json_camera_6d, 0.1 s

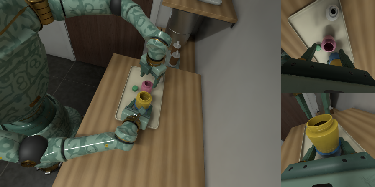R 8 52 700, 31 -50 81, 92 39 -11, 72. L 38 -65 716, -14 56 82, 67 66 -34, 73. Base. Camera 643, 14 -55 -82
{"right": {"position": [0.008, 0.052, 0.700], "rotation": [0.260, -0.776, -0.574, 0.915, 0.388, -0.110], "gripper": 0.072}, "left": {"position": [0.038, -0.065, 0.716], "rotation": [0.732, -0.500, 0.462, 0.667, 0.664, -0.338], "gripper": 0.073}, "base": [0.000, 0.000, 0.000]}

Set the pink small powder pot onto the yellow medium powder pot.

{"right": {"position": [0.008, 0.052, 0.701], "rotation": [0.259, -0.778, -0.572, 0.915, 0.387, -0.112], "gripper": 0.063}, "left": {"position": [0.038, -0.063, 0.718], "rotation": [0.736, -0.498, 0.460, 0.663, 0.667, -0.340], "gripper": 0.073}, "base": [0.000, 0.000, 0.000]}
